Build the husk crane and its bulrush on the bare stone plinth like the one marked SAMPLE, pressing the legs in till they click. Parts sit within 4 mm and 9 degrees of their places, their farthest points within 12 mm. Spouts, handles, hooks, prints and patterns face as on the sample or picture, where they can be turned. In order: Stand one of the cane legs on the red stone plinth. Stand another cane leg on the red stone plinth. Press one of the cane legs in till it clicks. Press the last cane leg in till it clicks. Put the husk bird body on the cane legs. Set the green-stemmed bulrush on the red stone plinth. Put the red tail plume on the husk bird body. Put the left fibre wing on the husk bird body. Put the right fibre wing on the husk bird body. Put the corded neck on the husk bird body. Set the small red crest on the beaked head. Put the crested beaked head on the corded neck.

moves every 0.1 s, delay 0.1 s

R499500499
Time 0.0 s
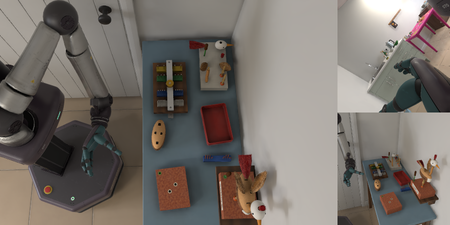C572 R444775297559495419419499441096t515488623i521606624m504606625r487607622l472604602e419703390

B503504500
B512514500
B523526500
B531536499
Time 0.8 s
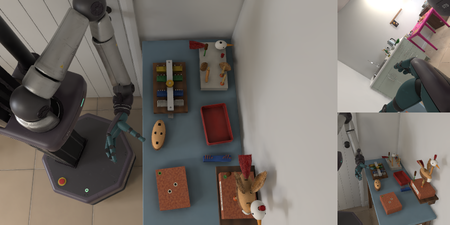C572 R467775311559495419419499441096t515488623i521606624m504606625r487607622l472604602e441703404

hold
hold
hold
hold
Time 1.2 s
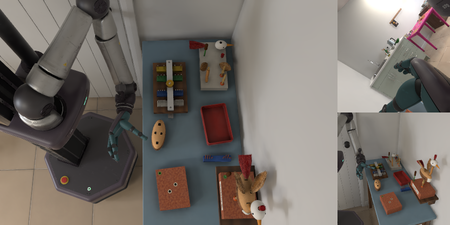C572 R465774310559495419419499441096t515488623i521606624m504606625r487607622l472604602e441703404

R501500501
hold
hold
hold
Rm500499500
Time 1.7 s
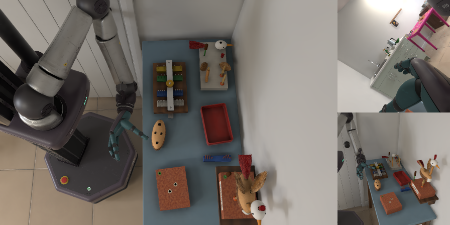C572 R466775311559495419419499441096t515488623i521606624m504606625r487607622l472604602e442703404

Ri498500500m500488501r500494501l500499500
Ri496500500m500457488r500467498l502482507
Ri495500500m502442464r502438474l505451500
Rm502456455r502445453l507438474
Ri498500500m502481466r503470452l505457455
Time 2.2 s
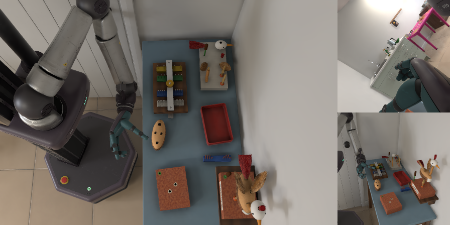C572 R466775311559495419419499441076t515488623i517605624m505553602r487555609l474568608e442703404

Rm501495485l503484459
Rm500498493l500499480
Rm500500495
R501500501502501497500t500510501i500490501r500501496l500501498
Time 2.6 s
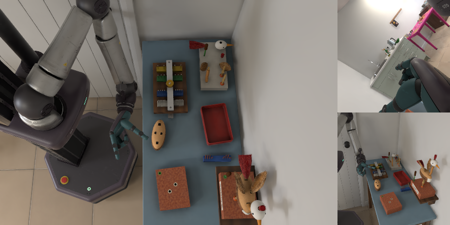C572 R466775311559495419419499441072t515488623i516605624m506543577r490540570l478538561e442703404

R504501505506503491500t500512501i500489501
R507501510510506485500t500514501i500486501
R509501512512507482500t500512500i500487500
R510501513513508481500t500513500i500487500
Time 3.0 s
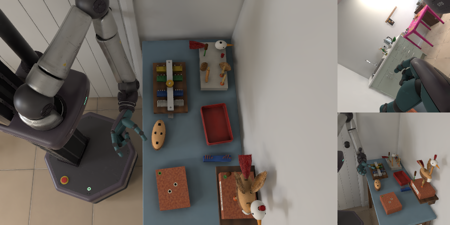C572 R468775313555495417417511445051t515501624i516591625m506544574r490541566l478539560e441698402

R510502513513508480500t500513500i500488500
R511502514514509480500t500512500i500488500
R511501514514509480500t500510500i500488500
R511501514514509481500t500509500i500489500
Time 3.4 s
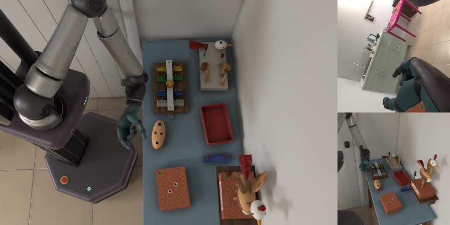C572 R471776317546497411418536456028t515517624i516575625m506544574r490541566l478539560e441691397

R511501514514510481500t500509500i500496500
R511501514514510481500t500499500
R511501514514510481500t500503499i500494499m500500499r500500499l501500499
R511500514514511482500t500503500i499497500m500499500r500499500l501500500e494482487
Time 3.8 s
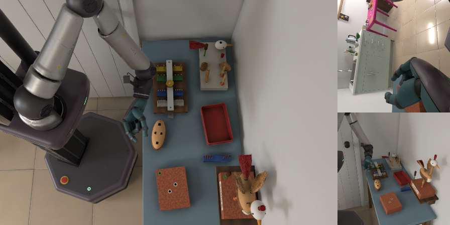C572 R474776322536502407424559472018t515523625i516569625m506544574r490541566l478539560e440684392

R511500514514511482500t500505499i500498499l501500499e495483487
R511500514514511482500t500502500i500501500m500500501l500499500e495483486
R511501514514511482500t500502500i500497500r500500499l500499500e496483485
R511501514515512483500t500505499i500493499m500500498r500501498l500500499e496484485
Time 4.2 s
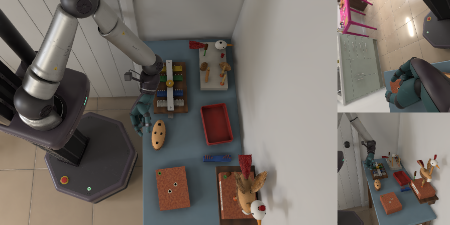C572 R478777326526511404435576491012t515527624i516566625m506543574r490540566l479539559e438678388

R512500515515512483500t500500501i500501500m500501500r500501500l500501500e496484485
R512500515515513484500m500500501
R512500515514513483500i499505501m500500501r500500501
R513500515514513484500t500499500
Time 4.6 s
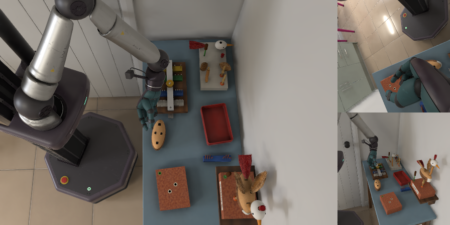C572 R481778331515523404451586513012t515528625i516565625m506544575r490541566l478539559e437673383

R513500516514514484500
R513500516515514485500
R513500516515514485500
R513500515515515485500
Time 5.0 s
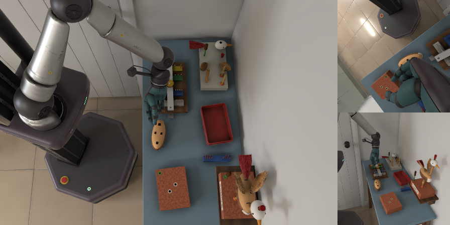C572 R486779337506536407470589533013t515527625i515566625m506544574r490540566l478540559e436669378

R513501515514515485500
R513500516514516486500
R513500517514516486500
R512500514513514488500
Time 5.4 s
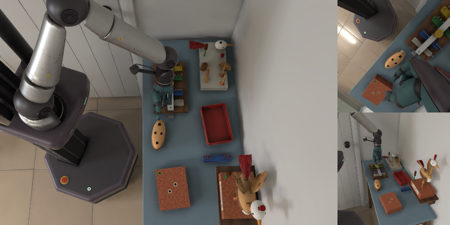C572 R490780342498550414491586550013t515527625i515566625m506544574r490540566l478540559e436666373

R507500509
hold
hold
hold
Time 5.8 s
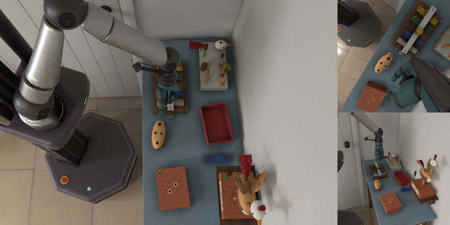C572 R492780346494559419503581558013t515527625i515566625m506544574r490540566l478540559e436665371

hold
hold
hold
R498499499
R497499498
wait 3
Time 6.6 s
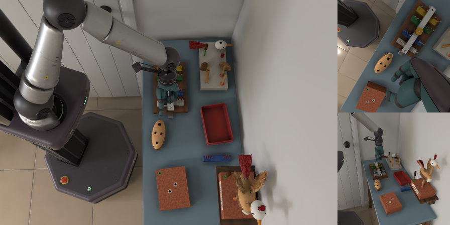C572 R492780345494559419503581559013t515527625i515566625m506544574r490540566l478540559e435665371

R503500505505506496500
R508500511509511492500
R512500515513516489500
R514500516514517488500e499497493
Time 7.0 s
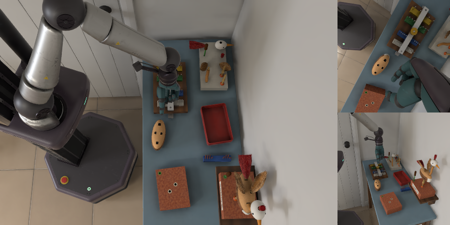C572 R494781348491565424514576564013t515527625i515566625m506544574r490540566l478540559e435664369

R515501517514518488500
R515501517514518489500
R515501518514518489500
R515501517515518490500
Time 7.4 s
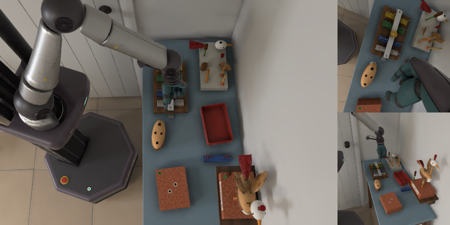C572 R499782355485577438536563569013t515527625i515566625m506544574r490540566l478540559e435663367

R515501518515519490500
R515501518515519491500
R515502519514520491500
R515502519514520491500
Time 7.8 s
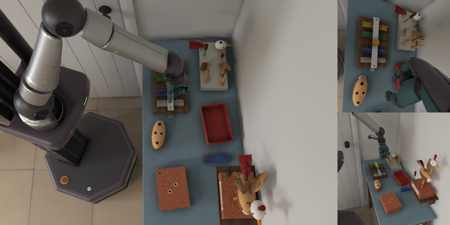C572 R504783361482587455556547568013t515527625i515566625m506544574r490540566l478540559e437663364

R515502519514520491500
R515502519514519492500
R516502519514520493500
R516502520514520493500
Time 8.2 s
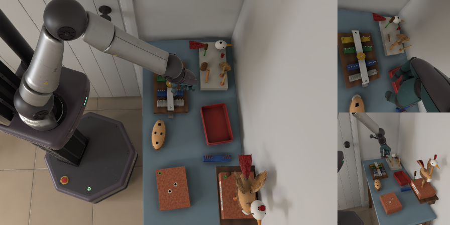C572 R509784369482595473574531560013t515527625i515566625m506544574r490540566l478540559e438663362

R516503520514520493500
R516503521515520494500
R516503521515520494500
R517503521515521495500
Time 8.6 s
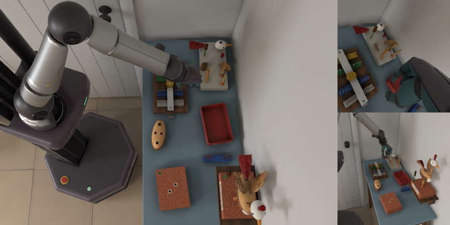C572 R515785376485598492587517546013t515527625i515566625m506544574r490540566l478540559e441664359

R516503521514521495500
R516503521514521496500
R516503522514520496500
R517504522515520496500
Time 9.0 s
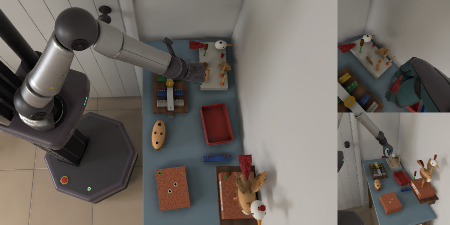C572 R521786384490599511596507526013t515527625i515566625m506544574r490540566l478540559e445666356

R517504523515520496500
R517505523515521497500e530518452
R517503523515521497500e531523450
R516503522515520498500e530526456
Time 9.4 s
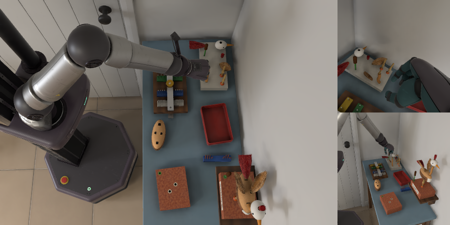C572 R527788393497596528600502504013t515527625i515566625m506544574r490540566l478540559e453671344

R511500516511514498500
R506499510
hold
hold
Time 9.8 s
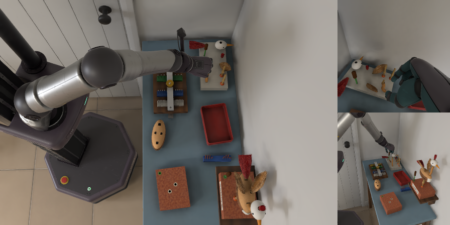C572 R530789397503593537600500492013t515527625i515566625m506544574r490540566l478540559e458675337

hold
hold
R511504502506495500500
R524509505512489501500
R536514505517484502500
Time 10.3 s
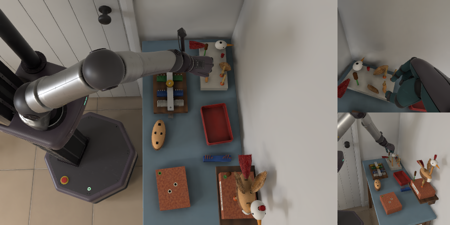C572 R533790398501591541600501496013t515527625i515566625m506544574r490540566l478540559e461679333

R541515506518482502500
R541515507519482502500
R541515507519482502500
R540516507519482502500
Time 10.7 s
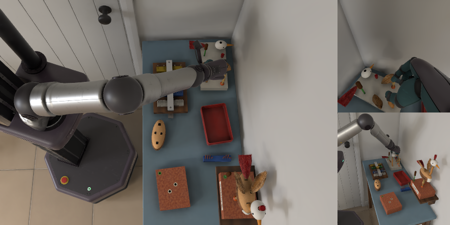C572 R546794402488581558599503516013t515527625i515566625m506544574r490540566l478540559e471696325

R538518507518483502500e526565506
R530525506514486501500
R521530504510490501500
R511525502506495500500
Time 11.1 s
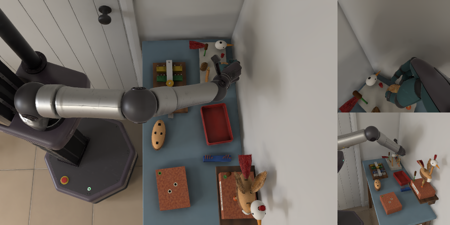C572 R556801404476570567594501533013t515527625i515566625m506544574r490540566l478540559e479715327

hold
hold
hold
R499499499
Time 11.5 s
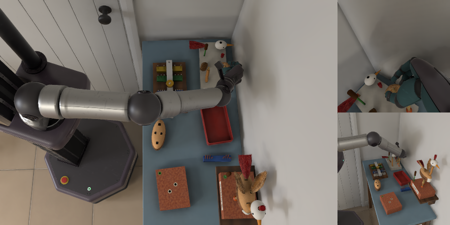C572 R558805405475568569594500535013t515527625i515566625m506544574r490540566l478540559e480721328

hold
hold
hold
R499498500
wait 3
R499507499
R500515498
R499520499
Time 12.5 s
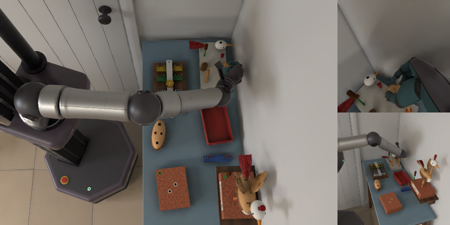C572 R558807405475568569594500534013t515527625i515566625m506544574r490540566l478540559e480722328

R499519499
hold
R499506499500500500500
hold
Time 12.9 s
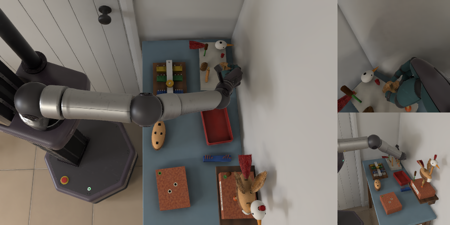C572 R558812405475568569594500535013t515527625i515566625m506544574r490540566l478540559e481727328

hold
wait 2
Rt500506500i500495500
R498500500
Rt500506500i501495500
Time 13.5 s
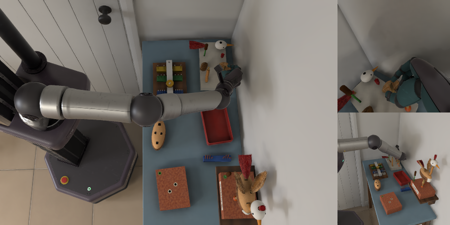C572 R558812405475568569594500535009t515530625i515564626m506543574r490540566l478540559e481727328

Rt500505500i501495500
Rt500505500i501495500
Rt500505500i500495500
Rt500505500i500495500
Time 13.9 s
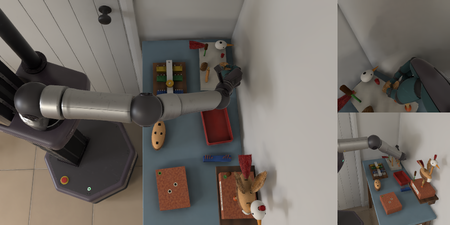C572 R558812405475568569594500535000t515536625i516558626m506543574r490540566l478540559e481727328

Rt500502499i500498499
Rt500505498i501494498m500500499r500500499l501500499
Rt501510496i502490496m500500497r500500497l501500497
Rt501512496i502489496
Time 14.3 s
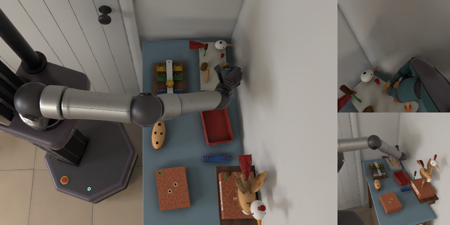C572 R558813405475568569594500535000t515538624i516557626m506543574r490540566l479540559e481727328

R499498499m500500497r500500497
R499496499i502489496m500500497r500500497l501500498
R499493499m500500497l501500498
R499489499m500500497r500500497l500500498
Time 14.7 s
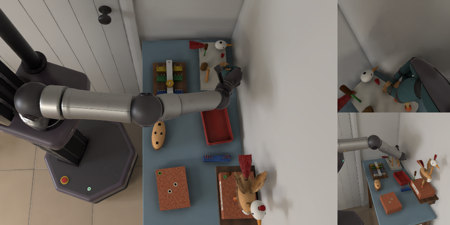C572 R558812405475568569594500535000t515538624i517556625m506544570r490540562l479540556e481727328

R499486499m500500497l500500498
R499482500m500500497r500501497l500500498
R498479499
R496472498i501489496m500500497r500501498l500501498
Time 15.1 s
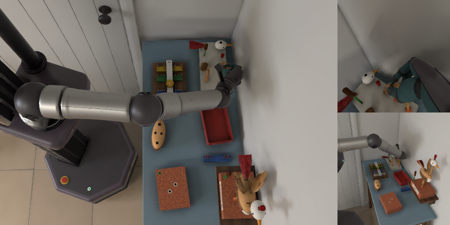C572 R558808405475568569594500535000t515539624i517556625m506544566r490541559l479540553e480723328

R493466495
R486461489500501500500
R477459482500503500500m500501498r500501499l500501499
R467457474500504500500
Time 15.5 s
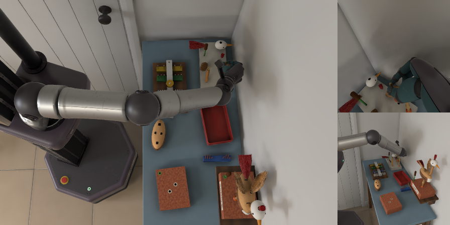C572 R556798403475568569594500534000t515538624i516556625m506544564r490541557l478541552e477712323

R460458467500505500500
R457461460500506500500t502511496r499501499
R456467455500507500500e462458453
R458476449500509500500e460467452
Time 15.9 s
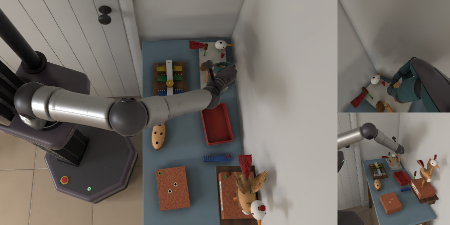C572 R544785392480568570596500528000t515539624i516556625m506545562r490542556l478541551e467696308

R461483444500510500500
R464491439500510501500
R466495435501511501500
R466498433501511500500
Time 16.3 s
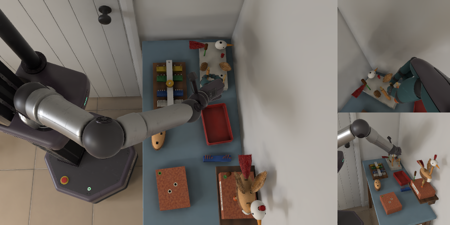C572 R533780374488568572599500517000t515539624i516556625m506545562r490543556l478542551e453689292

R467499432501511500500
R467499432500511500500t501509497i501491497
R467499433500511500500t501505498i501494498m500500501
R467499433500512500500t501504499i501495499m500500502r500500501l501500501
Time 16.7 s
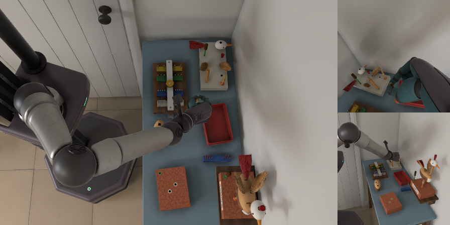C572 R523779352497568573600500504000t515539624i516556625m506545562r490543556l478542551e437689277

R467500433500512500500m500499503r500500502l501499502e447493476
R468500433500512500500
R468500433500512500500m500500502r500499502l500499502
R468500434500512500500
